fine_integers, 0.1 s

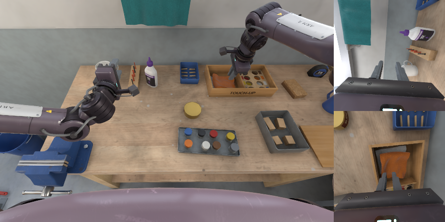R 665 -306 107, 17 0 -99, 99 0 17, 15. L 564 181 242, 99 -1 -17, -17 0 -99, 36. Base. Head 0 56. Camera 128 0 608, 55 0 -83, 0 -100 0
66530,-30608,10682,21351,21285,1760,1471,56354,18128,24193,-13350,13383,-11293,3552,0,0,0,-6,9782

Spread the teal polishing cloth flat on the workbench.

66482,-30489,11183,21165,21100,2103,3571,56392,18085,24245,-13302,13332,-11333,3552,-1,-1,2,-9,9781
